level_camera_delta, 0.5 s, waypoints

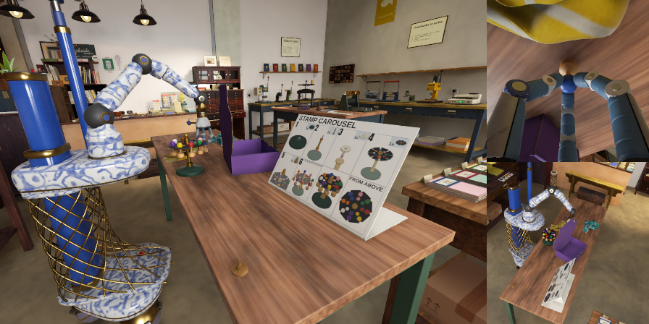R -243 299 1307, 0 100 0, 69 0 72, 16, tips 0 -15 147, 14 8 146, -14 8 146. Base. Camera 1191, -1 32 95, 100 4 0

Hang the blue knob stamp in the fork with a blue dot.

R511415322500488500486t500509496i489494495m511494495 B500500500
